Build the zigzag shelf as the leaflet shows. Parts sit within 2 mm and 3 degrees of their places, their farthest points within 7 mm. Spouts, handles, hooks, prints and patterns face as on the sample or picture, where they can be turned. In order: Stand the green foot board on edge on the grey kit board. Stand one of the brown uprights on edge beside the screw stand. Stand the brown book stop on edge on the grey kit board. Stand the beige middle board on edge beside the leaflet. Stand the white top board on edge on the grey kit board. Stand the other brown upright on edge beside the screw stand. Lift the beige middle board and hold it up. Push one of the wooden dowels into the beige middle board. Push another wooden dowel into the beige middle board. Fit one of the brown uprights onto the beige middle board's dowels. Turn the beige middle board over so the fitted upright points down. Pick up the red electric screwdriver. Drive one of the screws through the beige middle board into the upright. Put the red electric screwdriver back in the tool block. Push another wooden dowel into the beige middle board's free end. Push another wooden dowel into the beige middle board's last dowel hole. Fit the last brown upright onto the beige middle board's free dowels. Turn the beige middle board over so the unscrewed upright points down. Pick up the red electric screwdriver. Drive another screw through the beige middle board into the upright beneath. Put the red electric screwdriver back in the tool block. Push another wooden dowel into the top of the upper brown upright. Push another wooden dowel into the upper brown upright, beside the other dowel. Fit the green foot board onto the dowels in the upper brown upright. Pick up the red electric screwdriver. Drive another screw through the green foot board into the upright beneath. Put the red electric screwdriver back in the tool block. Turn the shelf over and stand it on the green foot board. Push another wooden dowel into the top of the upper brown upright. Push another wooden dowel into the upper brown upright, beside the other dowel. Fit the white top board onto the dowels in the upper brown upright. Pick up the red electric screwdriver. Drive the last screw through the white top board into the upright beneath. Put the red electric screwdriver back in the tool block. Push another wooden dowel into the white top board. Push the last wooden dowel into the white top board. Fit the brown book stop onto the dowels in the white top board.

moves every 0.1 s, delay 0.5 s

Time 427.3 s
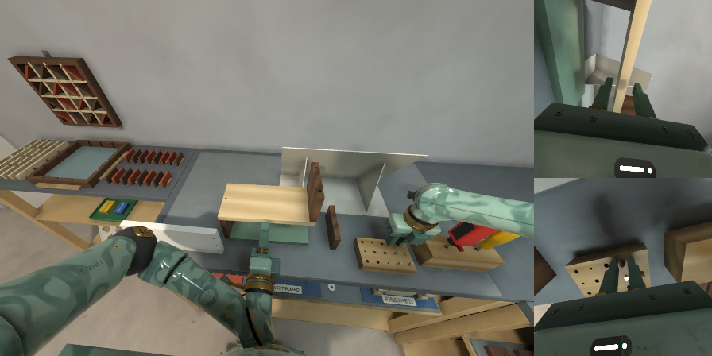C546 R599646319500600500600500494017e629552265 L501622318508500600501400500036e434594291 E505546

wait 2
R500495500
R500490500
R500485500
R500482500
R499484499
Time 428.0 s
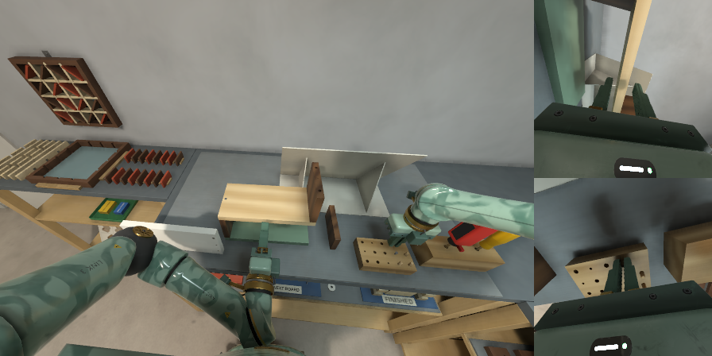C546 R599646319500600500600500494006e630552265 L501622318508500600501400500036e434594291 E505546

R499488499
hold
R500498500
hold
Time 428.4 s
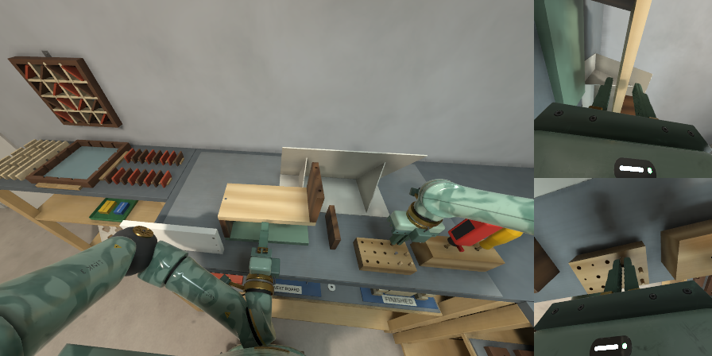C546 R599639319500600500600500494006e631549263 L500622318508500600501400500036e434594291 E505546

hold
hold
R500495500e500498498 L500495499e497499496
R500487500e500496496 L500488499e494494491
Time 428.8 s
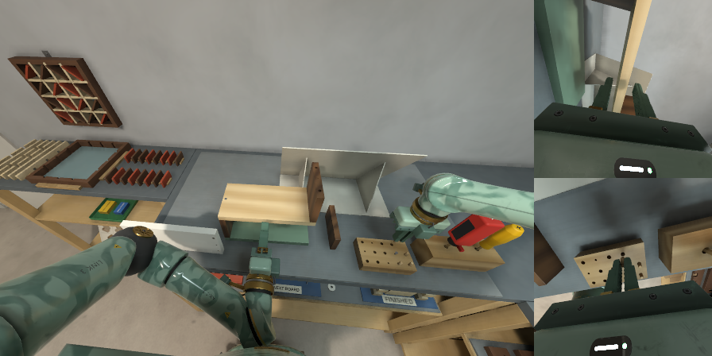C546 R599637319500600500600500493006e631548262 L500622318508500600501400500036e434594291 E505546

R500479499e499491494 L500480499e492487489
R500474499e499487493 L500475499e492483489
R500473499e499485494 L500472500e492482489
R500474500e499484495 L499474500e493482490
R500478500e498484497 L499478500e495482492
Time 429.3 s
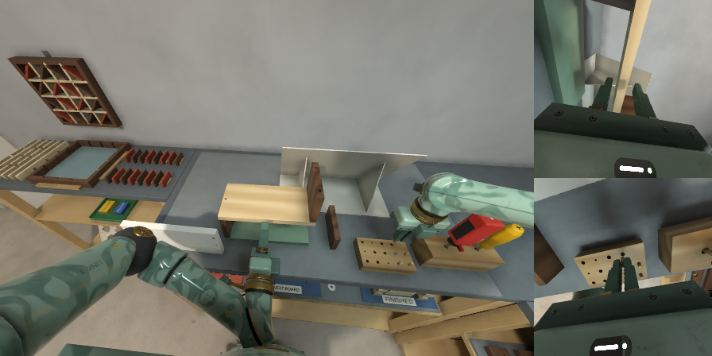C546 R599637320500600500600500493006e631548262 L501621318508500600502400500036e432595289 E505546

R500479500e498485497 L500479499e496483492
R499480500e498485497 L500480500e497483492
R500480500e498485497 L500480499e496483491
R500481500e498486497 L500480500e496484489
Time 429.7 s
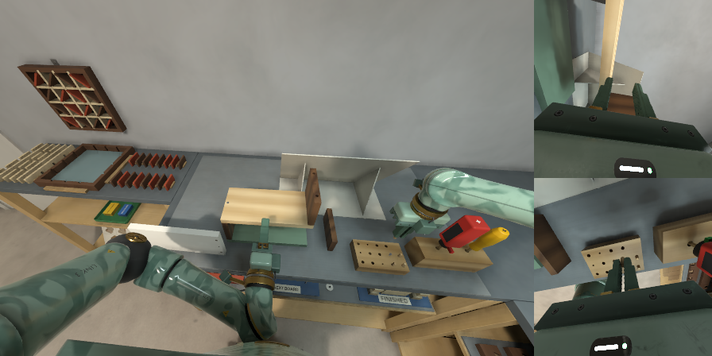C546 R599635322500600500600500493006e631551262 L501620321508500600501400500036e430596287 E505546

R500482500e498487497 L500483500e496485487
R500488499e497490498 L500488500e496489487
Re498497498 Le496497489
hold
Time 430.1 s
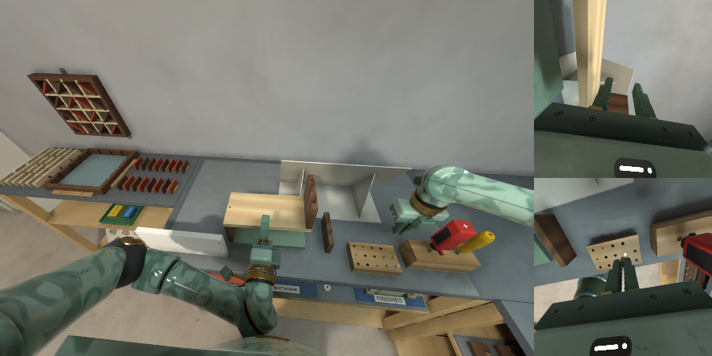C546 R599635324500600500600500493006e631554263 L501620323508500600502400500036e428598285 E505546

hold
hold
hold
R500491499 L497500499499500497500
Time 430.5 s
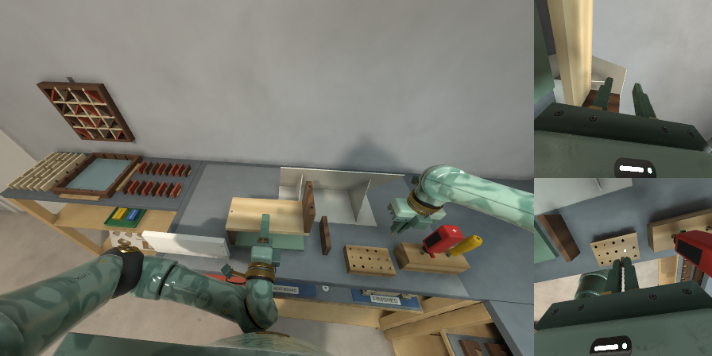C546 R600637325500600500600500493006e630558263 L501622325508500600501400500036e427602282 E505546

R500483500 L493500500497499492500
R499470500 L489500501494497486500
R498461499 L485501501492496480500
R494457501500497500500 L482502501491495476500
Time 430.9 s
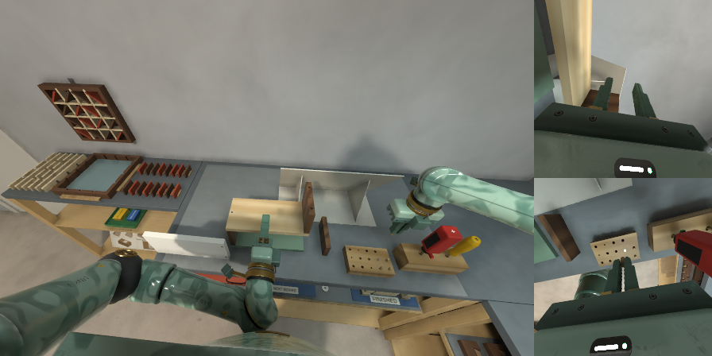C546 R600637325500600500600500493006e630559263 L501622325508500600501400500036e427602281 E505546

R487458504499494500500 L480502501490495474500
R476468511499489500500 L480502501489495472500
R465480516500484500500 L480501502489494472500
R457490520500480500500 L480502502489494473500
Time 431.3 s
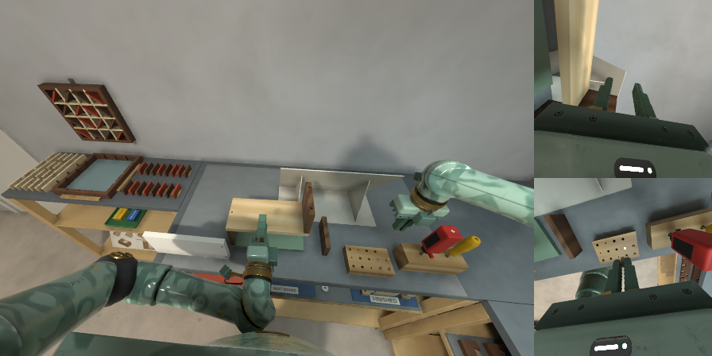C546 R599628326500600500600500493006e632554262 L498622325506505600487401506036e423603278 E505546

R452495522500478500500 L481502501490494473500
R449497524501477500500 L481502501490494472500
R448497524501477500500 L481501501489494472500
R449498523501477500500 L481502501489493473500
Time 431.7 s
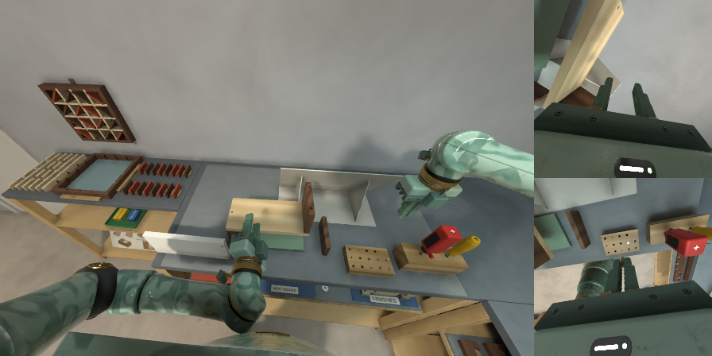C546 R592613329500600500600500505006e629550268 L490623325503519598449416518036e415604273 E505546

R449498523501477500500 L481502501489491474500e481492491
R449498524501477500500 L481501500489489475500
R450497524501477500500 L481501500489488476500
R453497522501479500500 L480502501489486476500
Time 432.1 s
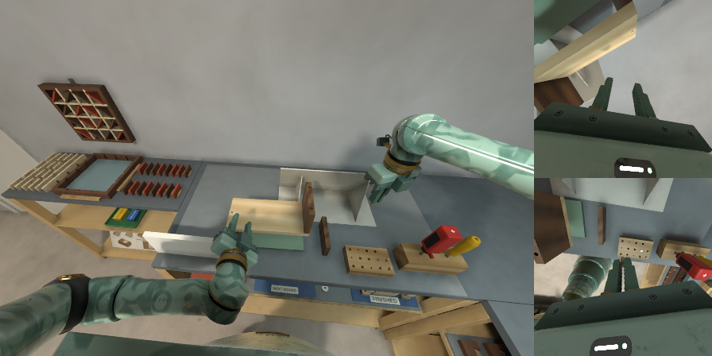C546 R569611339500600500591500541006e616552283 L480624326505535594415452522036e405602268 E505546

R458497519501482500500 L480502501489485476500
R470498514501486500500 L481501500489485477500
R481499509501491500500 L481501500489484478500
R492499504501496501500 L481501500489483478500
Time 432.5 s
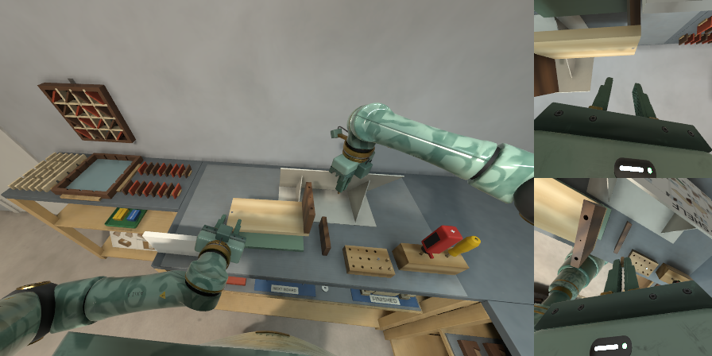C546 R550611348500600500575500566006e598554296 L473625326506546589402485515036e398599263 E505546

R498499501 L481501500489482478500
L481501500489482479500
L480501500489481480500
L480501500489480481500
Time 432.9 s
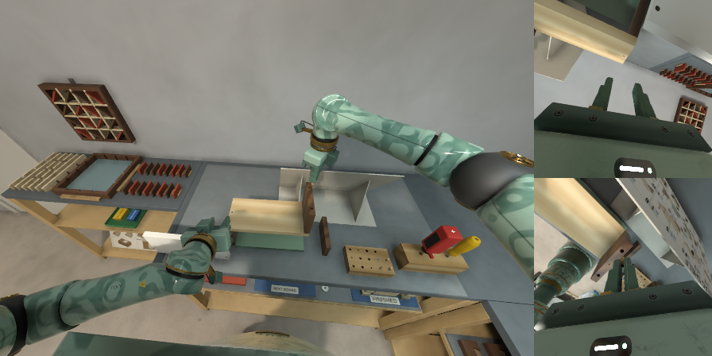C546 R534610354500600500557500582006e584554302 L465626327506558582402520492036e393597258 E505546

L481502500489479482500e494496496
L481501500490479483500
L480501500490478483500
L480501500489477483500
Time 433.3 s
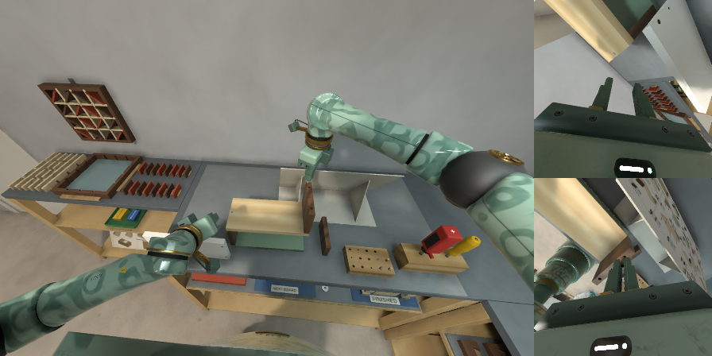C546 R532610355499600501556500583006e583554302 L457627327505569573419546463036e389595254 E505546

L480501500489477484500
L481501500490476485500
L481501500490475487500
L481501500490475487500
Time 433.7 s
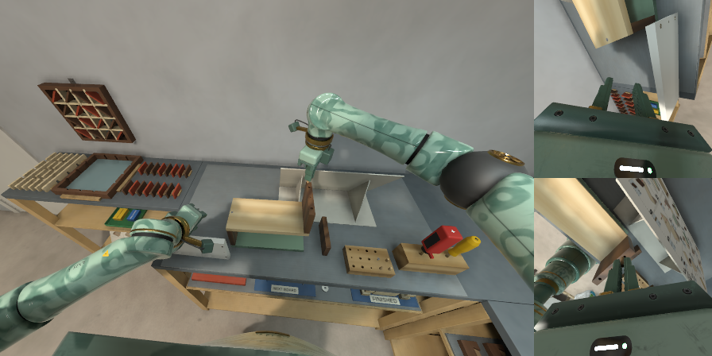C546 R533610355499600501556500583006e583554302 L448628327504578563450556434036e387593252 E505546

L480500500490475488500
L480500499490474489500
L480500500490473490500
L480501500491473492500e501499505
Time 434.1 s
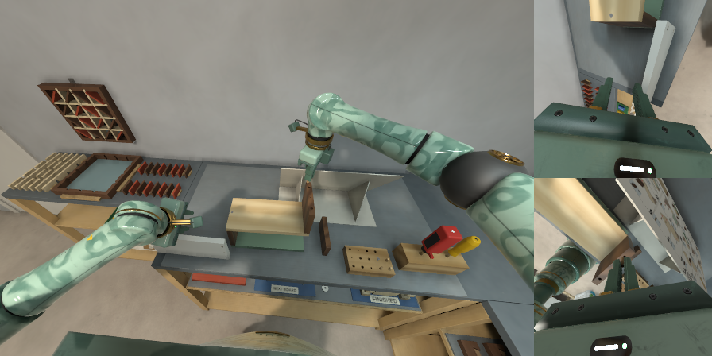C546 R533610355499600501556500583006e583554302 L440628327503586551490551415036e386593251 E505546

L479501500491472494500e501499506
L479500499491472495500e499497508
L480500499491472495500
L480500500491471495500
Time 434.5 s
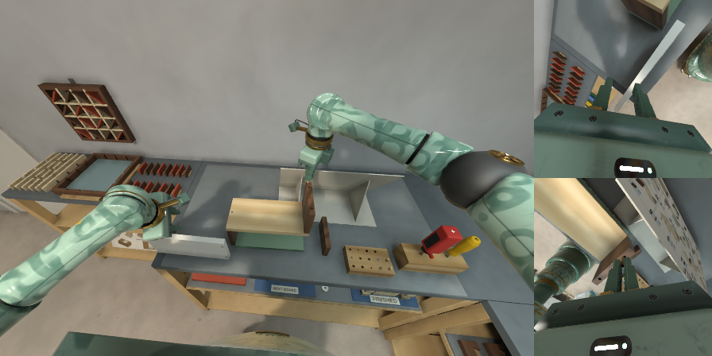C546 R533610355499600501556500583006e583554302 L432629327501592539531536412036e385592252 E505546

L480500500491471495500
L481500499491472495500
L482499499492472495500
L483499499492474495500e496492506
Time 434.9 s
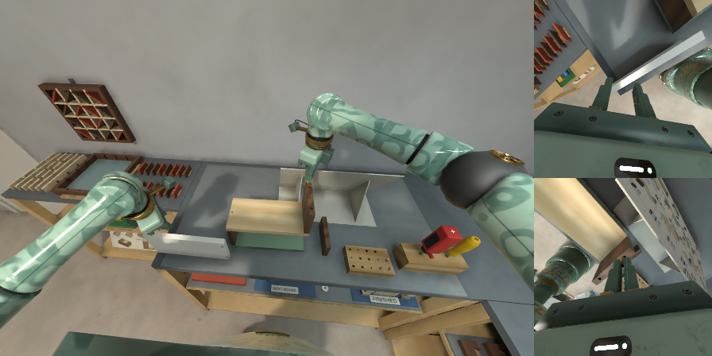C546 R533610355499600501556500583006e583554302 L423629327497597526567521429036e385590255 E505546

L485500499493477496500e497493505
L489500499495483497500e498494504
L493499499497489498500
L496499500498494499500
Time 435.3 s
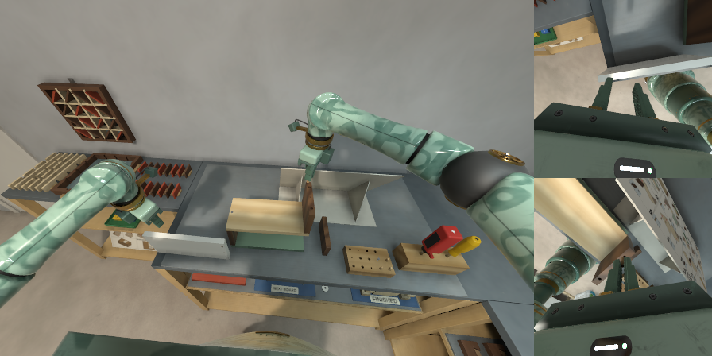C546 R533609355499600501556500583006e583554302 L415629327496599511592508461036e382585258 E505546

hold
hold
hold
hold
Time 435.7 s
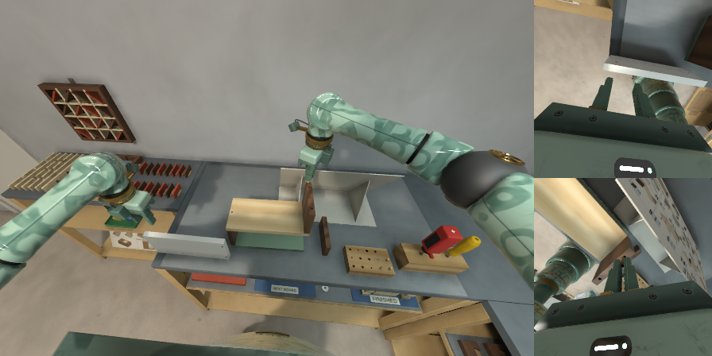C546 R533610355499600501556500583006e583554302 L409630326500600501599501490036e381583260 E505546

hold
hold
R502503499
R504506498
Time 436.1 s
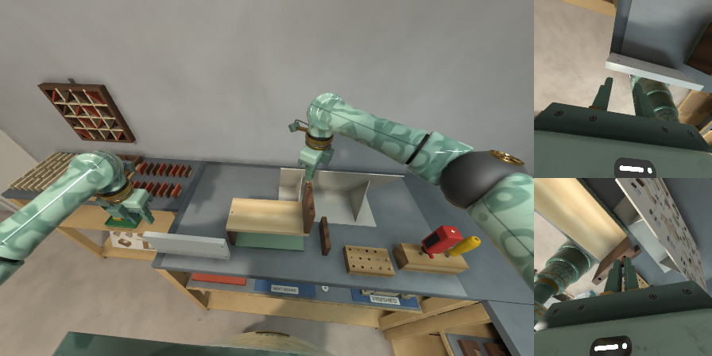C546 R533610355499600501556500583006e583554302 L408629326500600500600500493036e381583260 E505546

R505509497
R505509498
R503509499
R501508499
R500507499
R500506500
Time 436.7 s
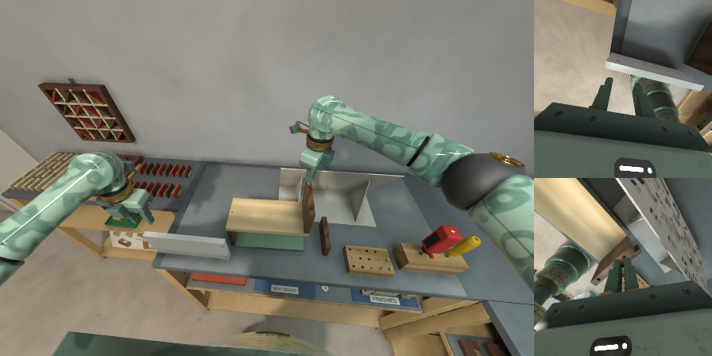C546 R534612355499600501556500583006e585556301 L408629326500600500600500493036e381583260 E505546

hold
hold
R500501500
hold
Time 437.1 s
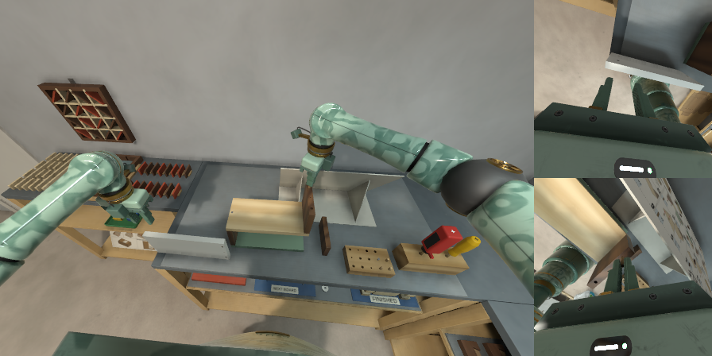C546 R535616354499600501556500583006e585558301 L408629326500600500600500493036e381583260 E505546

R500501500500500500511
hold
hold
R500499499
R500497499
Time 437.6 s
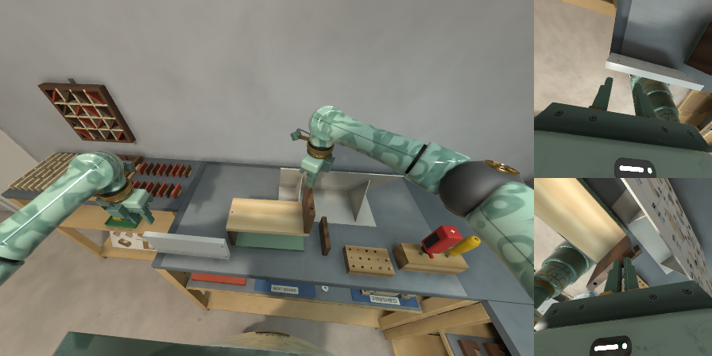C546 R534616354499600501556500583006e585558301 L408629326500600500600500493036e381583260 E505546

R500490499
R500483499
R500487499
R500495500
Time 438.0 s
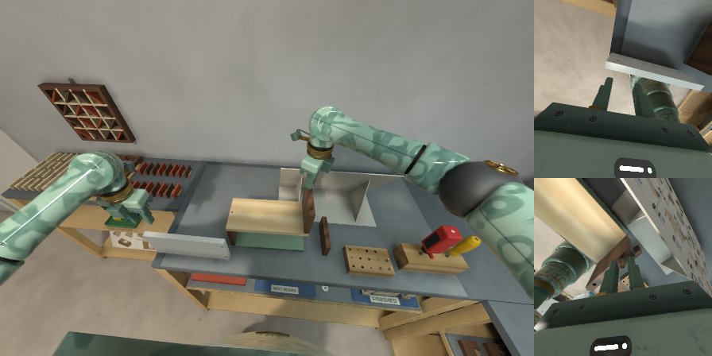C546 R535617354499600501556500583017e585558300 L408629326500600500600500493036e381583260 E505546

hold
R500500500500500499483
hold
R500499499500500500500
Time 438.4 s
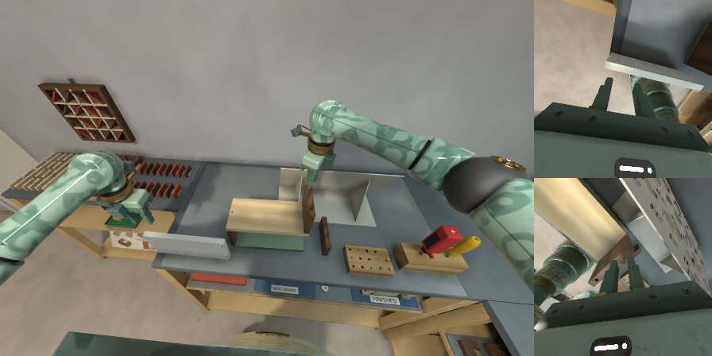C546 R535612354499600501556500583017e585556301 L408629326500600500600500493036e381583260 E505546

hold
hold
R500503500
R500506500
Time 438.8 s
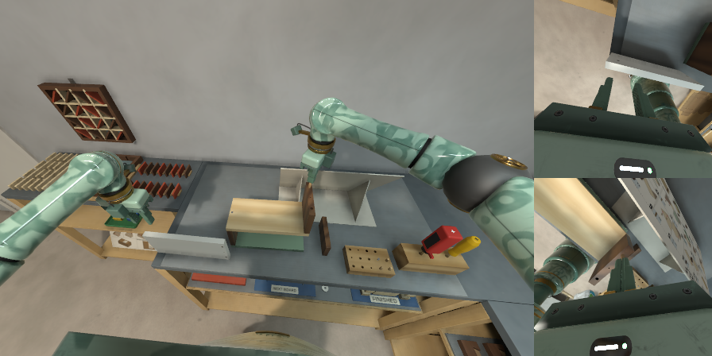C546 R534612354500600501556499583000e585555301 L408629326500600500600500493036e381583260 E505546

R500507500
R500508500
R500509499
R500511499
